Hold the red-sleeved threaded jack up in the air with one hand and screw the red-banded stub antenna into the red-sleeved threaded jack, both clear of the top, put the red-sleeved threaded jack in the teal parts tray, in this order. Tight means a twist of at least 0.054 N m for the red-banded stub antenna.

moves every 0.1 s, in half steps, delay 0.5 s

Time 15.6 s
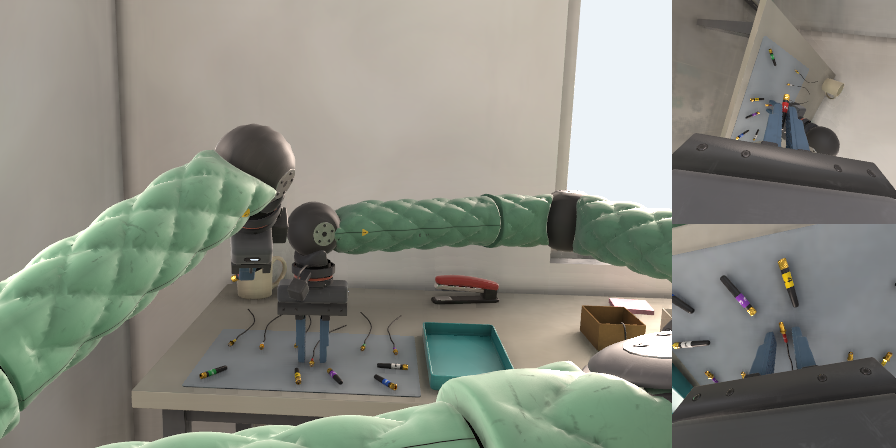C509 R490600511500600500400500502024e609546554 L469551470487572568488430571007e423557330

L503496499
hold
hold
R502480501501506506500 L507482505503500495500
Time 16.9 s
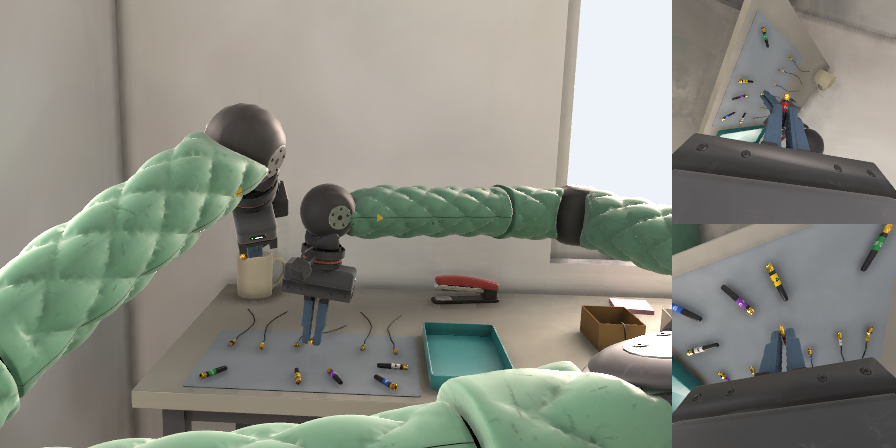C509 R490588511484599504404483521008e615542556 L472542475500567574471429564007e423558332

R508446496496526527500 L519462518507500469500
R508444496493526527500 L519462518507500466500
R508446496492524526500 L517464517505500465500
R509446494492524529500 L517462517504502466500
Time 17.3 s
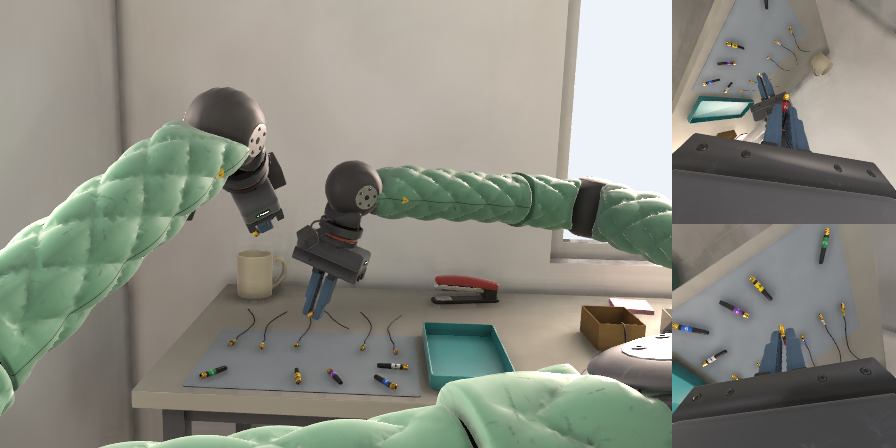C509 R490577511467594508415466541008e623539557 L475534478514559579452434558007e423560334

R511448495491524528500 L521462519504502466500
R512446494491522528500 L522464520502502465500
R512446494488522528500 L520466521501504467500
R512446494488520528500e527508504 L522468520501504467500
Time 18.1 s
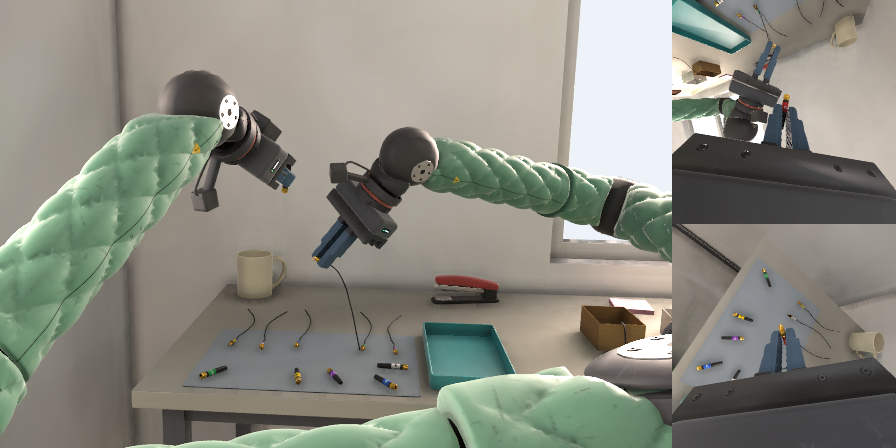C509 R493554509436575517455446571008e635540559 L482519486542540582425464556007e423566344

R517444493483516532500 L531490526497508466500
R517444493482514529500 L531500526497508466500
R517452493487510522500 L526512523498506474500
R517458490491508516500 L522520518497506483500
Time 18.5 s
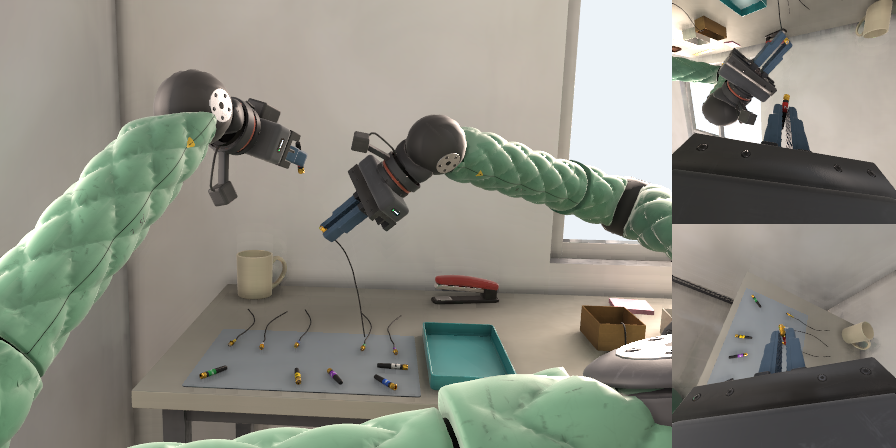C509 R496543507424562519478447582008e641541560 L487513491554528580421485559007e423570352

R512474494496504509500 L519518511498504492500
L514514507
L509508504
hold
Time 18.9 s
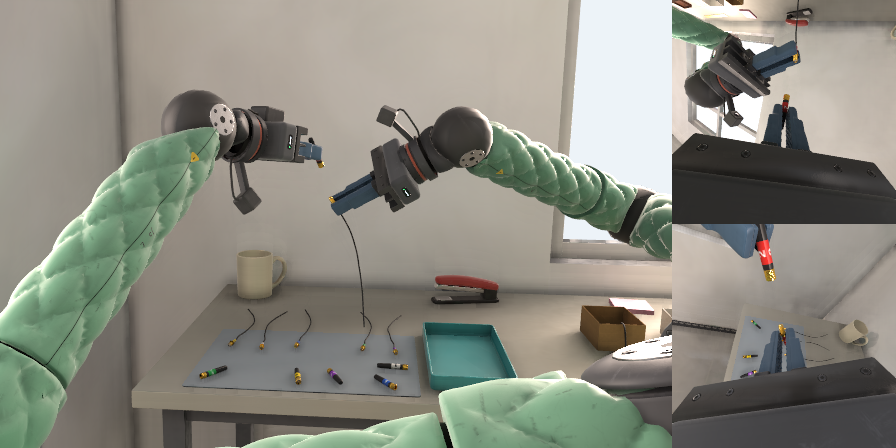C509 R499532506415548521497455589008e644545560 L492514497563516576423505563007e425578359

L503498499
hold
hold
hold
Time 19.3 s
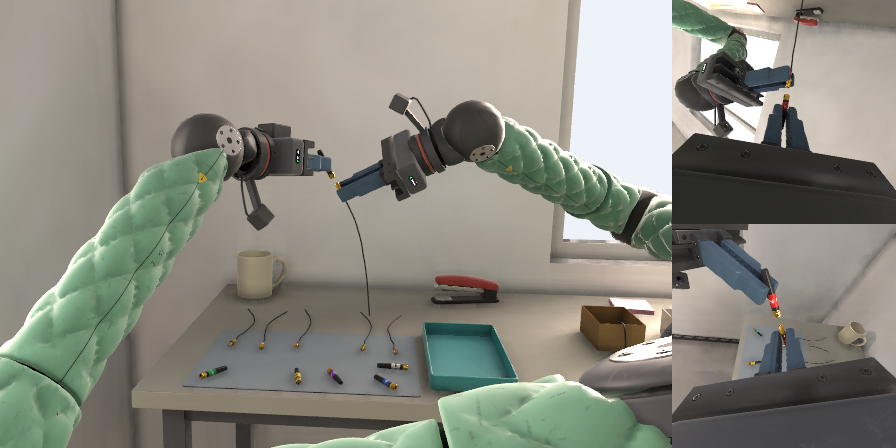C509 R500529505413545522501457590008e645545560 L495517499565514575424508564007e426581361

R501498498 L501496498
R499498497 L501496496
hold
hold
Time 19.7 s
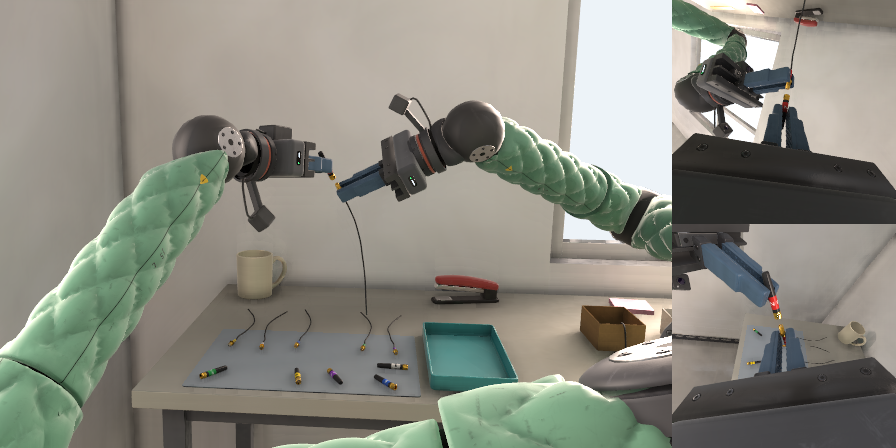C509 R500529505413545522501457590008e645545560 L495518499565515575424508564007e426581361

hold
hold
hold
L506502502499500502500
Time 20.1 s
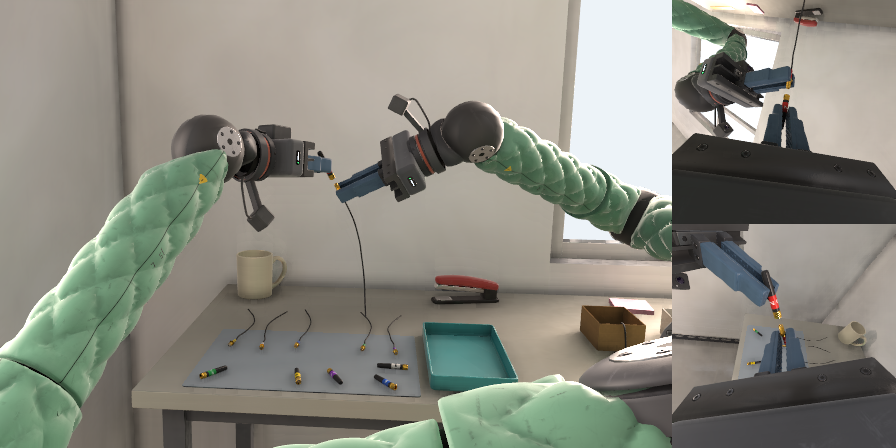C509 R500529505413545522501457590008e645545560 L495517499565515575424508564007e426581360

L508508506498498503500
L508506506498498503500
L508502503
L506502502
L504502501
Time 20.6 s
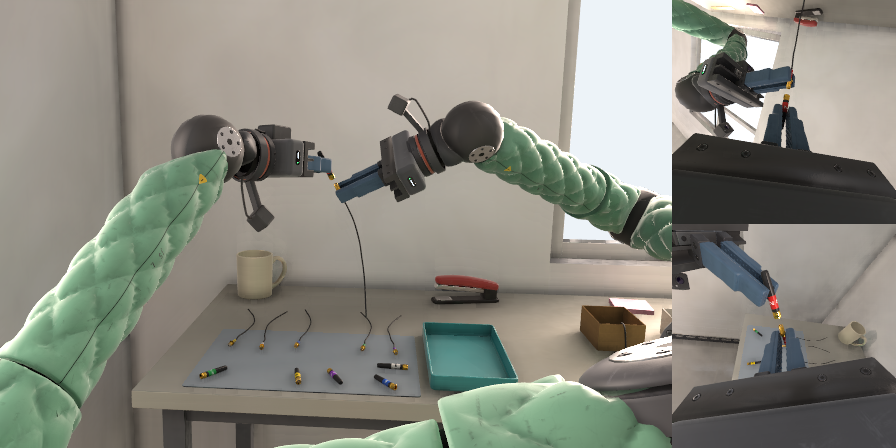C509 R500529505413545522501457590008e645545560 L495518499565515575424508564007e426581360

L504502501
L504502501
L504500501
L504500501
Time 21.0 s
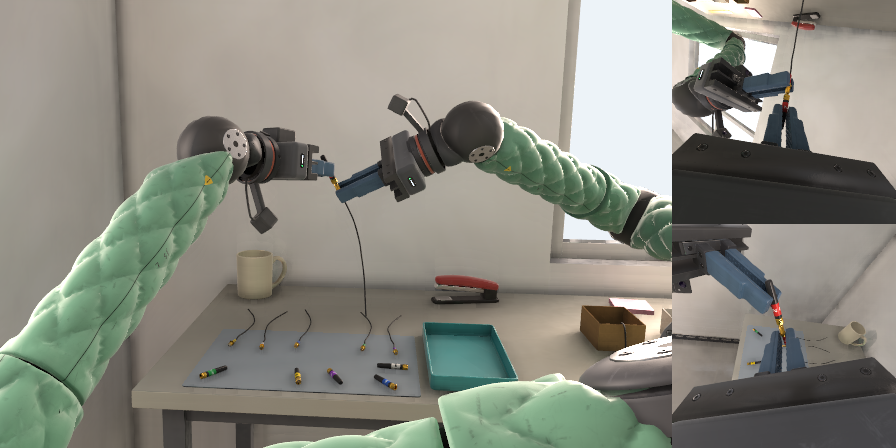C509 R500529505413545522501457590008e645545560 L496519500564517575423507564007e426580361

hold
hold
hold
hold
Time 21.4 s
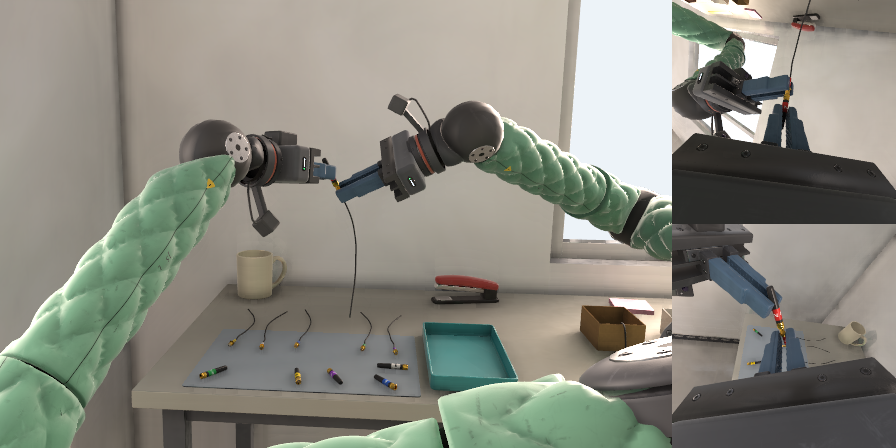C509 R500529505413545522501457590008e645545560 L496520500564517575423508564007e426580361

hold
hold
R501496498493488495500 L504500501505514506500
R502496497486474488500 L504500501513526514500
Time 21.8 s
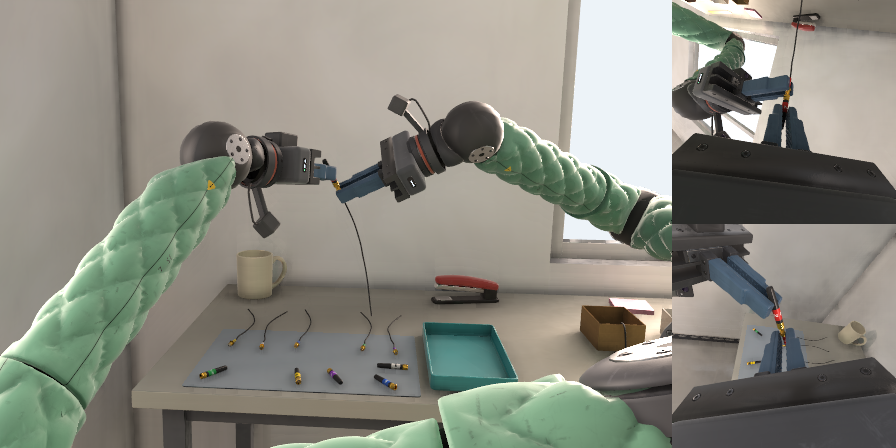C509 R500529505413545522501457590008e645545560 L496521501564517575423507564007e426581361

R503496499483468486500 L503500502516532516500
R501494498483466486500 L503498502516532516500
R502494497483468486500 L503498499514532515500
R503494495483468486500 L504498498514532515500
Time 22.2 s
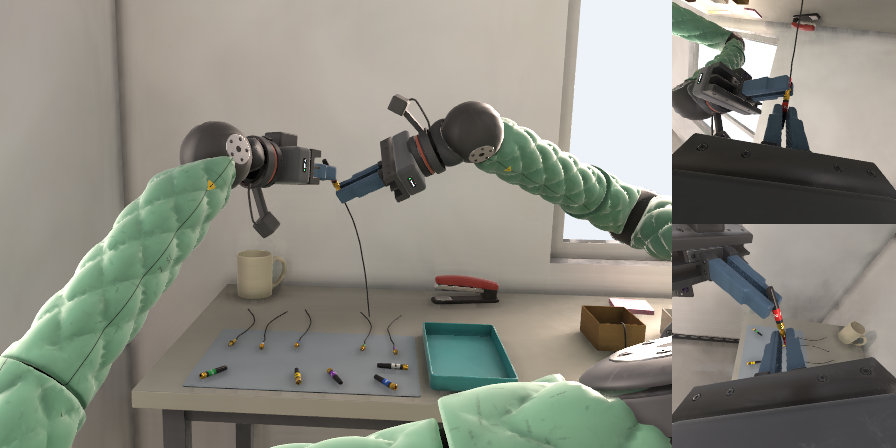C509 R500529505413546521500457590008e646545560 L496520500565517575424507565008e427582362

R502496497485468487500 L501498498516532516500e523522562
R502496497486470488500 L501498498514530515512
R502496497491482492500 L503498499510520510500
R501496498497494498500
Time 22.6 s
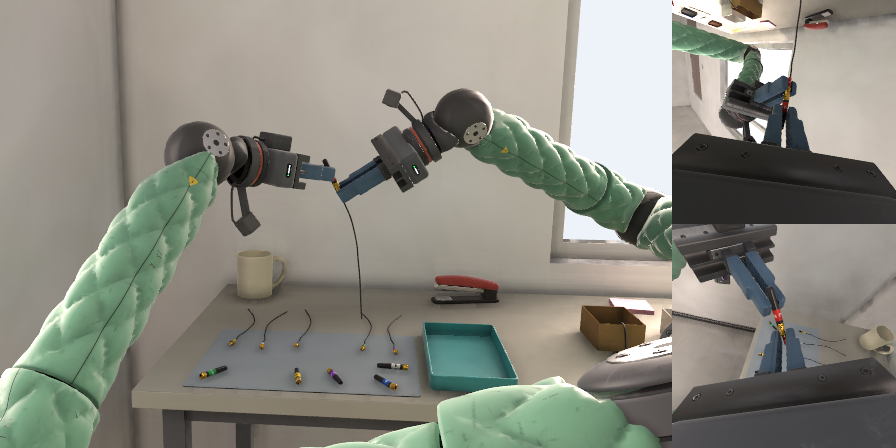C509 R500529505417556495474470592008e648546560 L496520501578516560440491580007e430588372

hold
R501498498502502501500 L501496496499498502500
R500498500509508504500 L499496497497494515500
R502496501520516506500 L501496496497488529500
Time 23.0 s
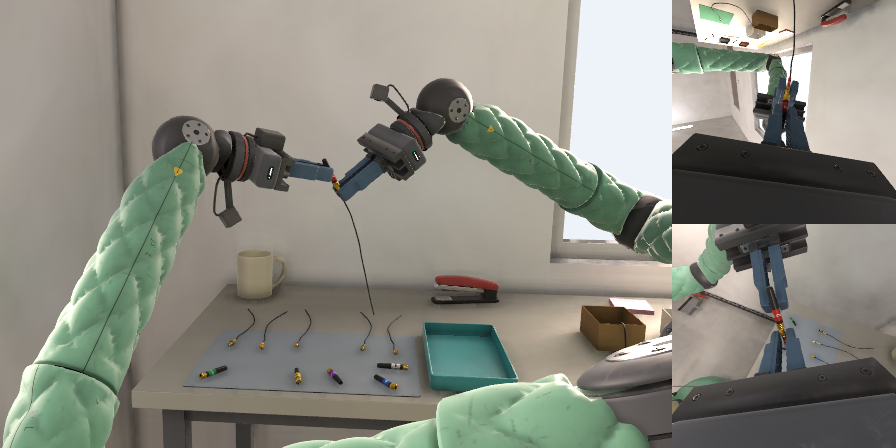C509 R500529505427562471452484586008e646548560 L496521501588519543461477589020e434590382

R503496499525520510500 L502494494496484534500
R503496499526520511500 L502496494496482534500
R501496503526518511500e498484499 L501498496496482534500
R501496503525518513500 L501498496493480534500
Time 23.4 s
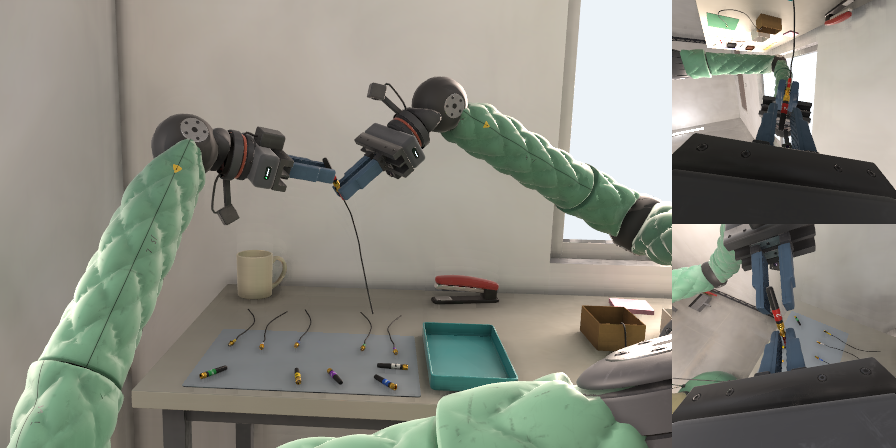C509 R500529505427562471452483586008e647547560 L496521501588521543462476589019e433588382

R502496501525518513500 L502498497492480533500
R502494501525518513500 L502494497493480534500
R502494501524516514500 L502498497494480533500
R502496501524514514500 L502498497496482531497
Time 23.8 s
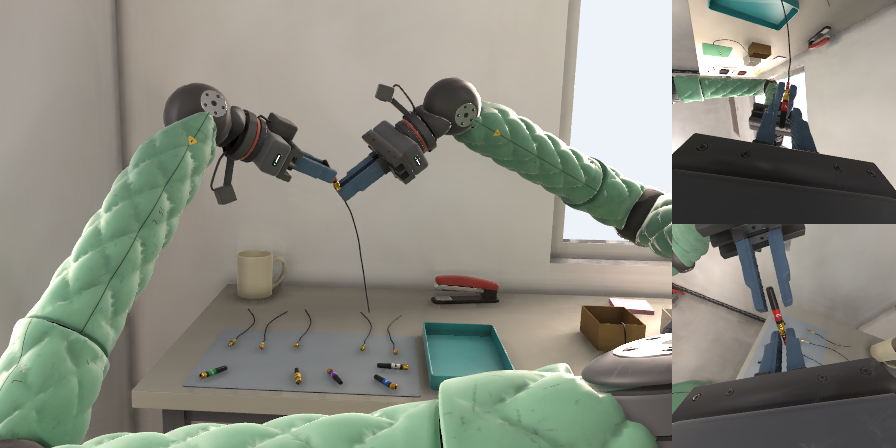C509 R500529505420560493466464587008e648542560 L496520500574543552458468585019e428573377

R503496499514508507500 L502498497502498528500
R501496498505504503500 L502498497510514524500
L501498498508514513500
hold
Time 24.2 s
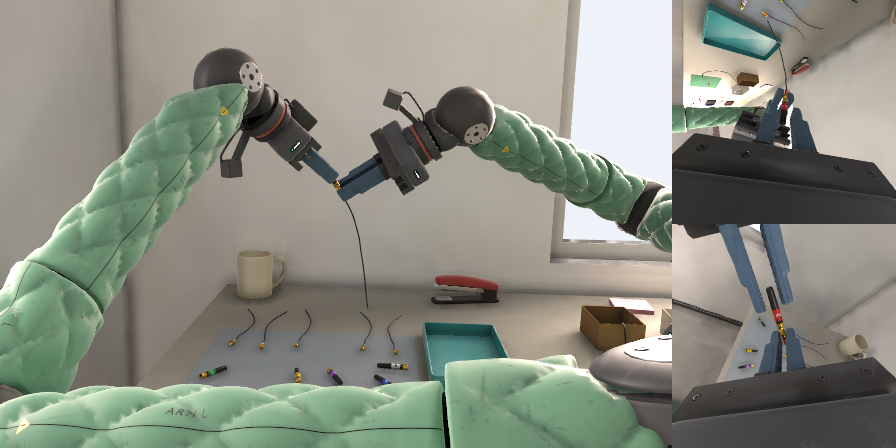C509 R500528506415551515481445582008e647540560 L496520500552562559455461580019e425559376

L503496499
hold
hold
hold
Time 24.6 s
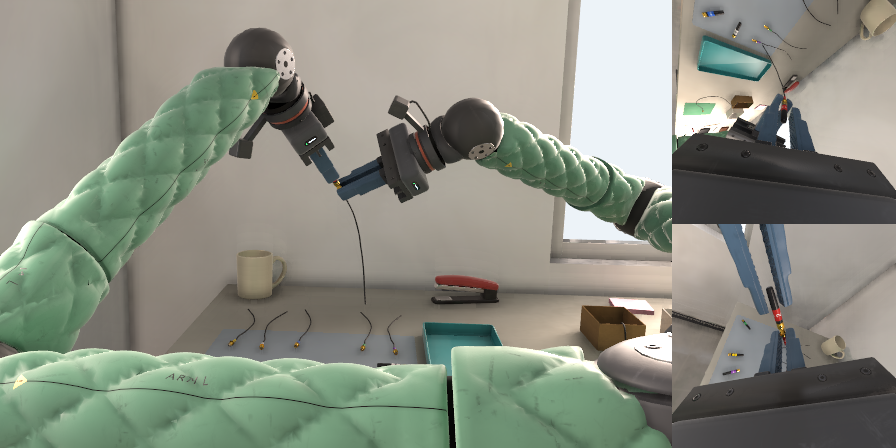C509 R500528506414545524489438577008e646541560 L496521499541568561464451579016e425555376

hold
hold
hold
hold
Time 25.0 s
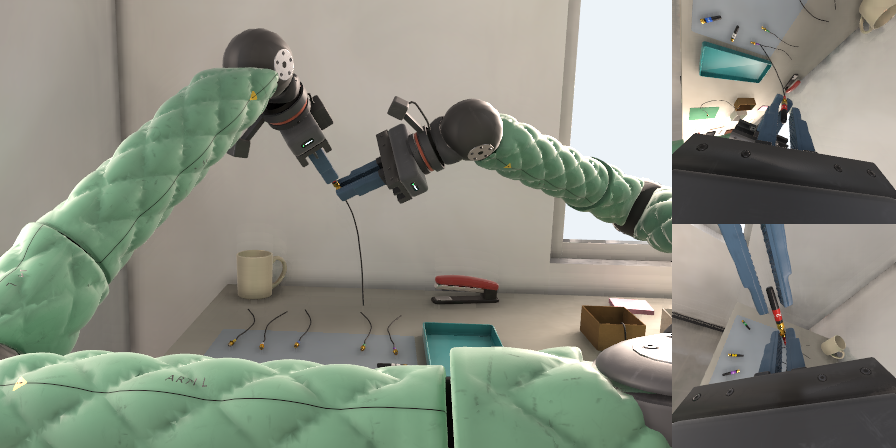C509 R500528506414545524489438577008e646541560 L496521500541568561465450579016e425555377

hold
R501498498 L501498498500500500493
R501498498498498499500 L501498498504504505500
R501498498496492492500e504498501 L501496498519530528500
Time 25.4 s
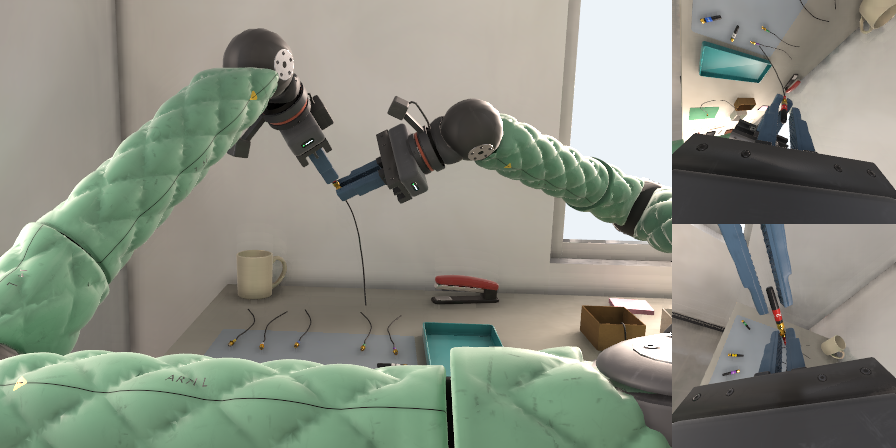C509 R500528506414545524489438577008e646541560 L496521500541568561465450579016e425555377

R501498498490484486500 L504496498536560554497
R501498498488480482500 L504496498542572566500
R501500498488480482500 L503498499544576567497
R501498498488480482500 L501498498545576568500
R501498496488480482500 L501498498545576568500
R501498496488480482500 L502496497544576567500
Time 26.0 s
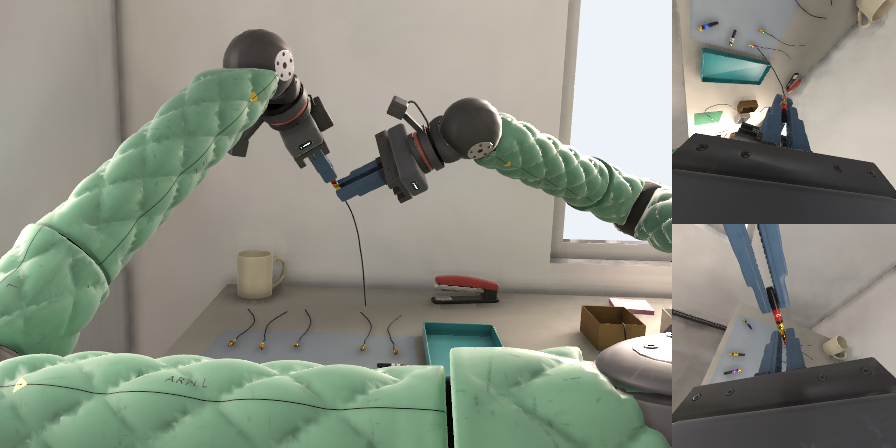C509 R500528506415549519483440578008e647539560 L496520500541568561485439578008e425556377

R501498496488480482500 L502496497544578570500
R501498498488480482500e481500499 L502498497545578568500
R501498498487480484500 L503498499544576567500
R501496498487480484500 L502496497544574567500
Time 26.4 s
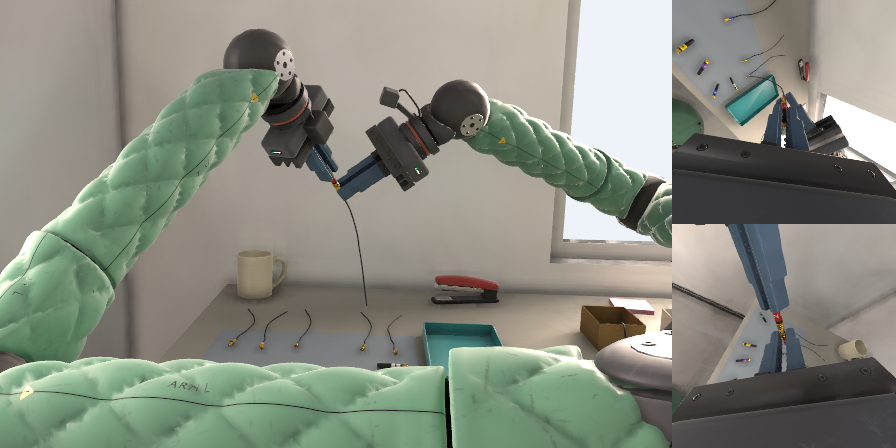C509 R500528506421561501463451579008e647538560 L496521500540568561556429542008e426559379

R502496497488480482500 L502496497544576567500
R501498496488482482500 L502498497544578567500
R502498497488482482500 L501498498542576566500
R502498497488480482500 L503498499544576567500
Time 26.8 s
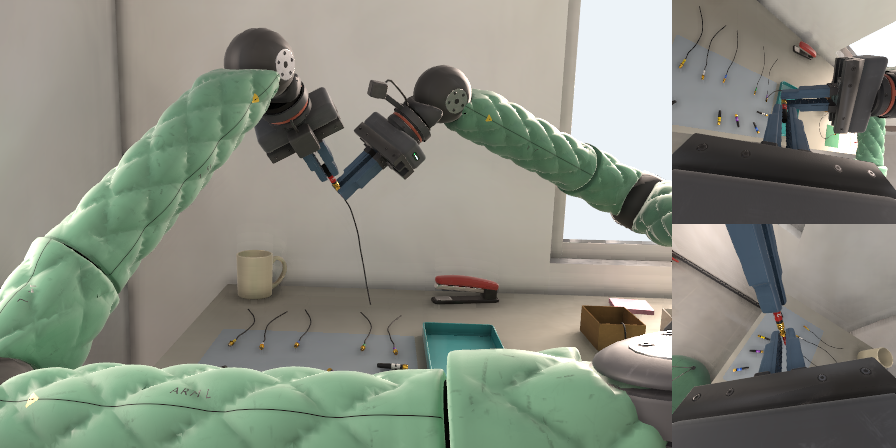C509 R500529506431570483445464576008e645537560 L496521500540568561591466478008e427561381

R501498498490480483500 L503498499543576564500
R502498497490480483500 L502498497542576566500
R502498497488480482500 L502496497545576568500
R502498497488480482500 L504496498544576567500
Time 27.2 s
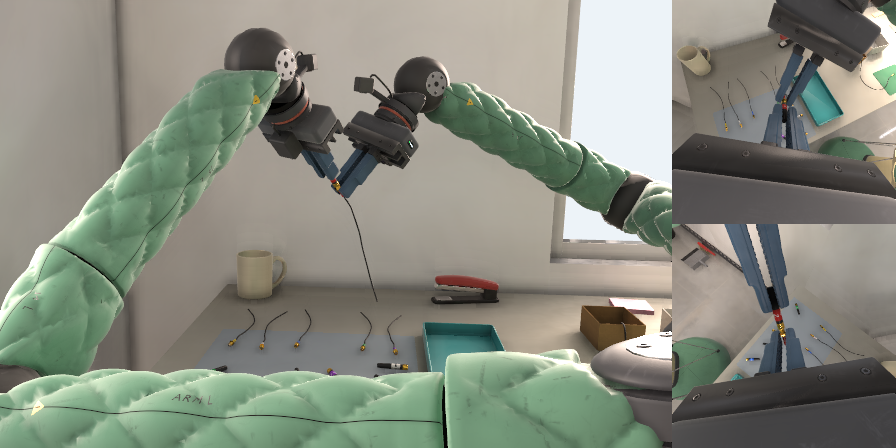C509 R500528505445576467431480569008e638538560 L496521500540568561565526429007e427563383

R501498498488480482500 L503496499544576567500
R501498498488480482500 L503496499545576565500
R501498498490482483500 L504498498545576565500
R502498497490482483500 L504498498544576567500
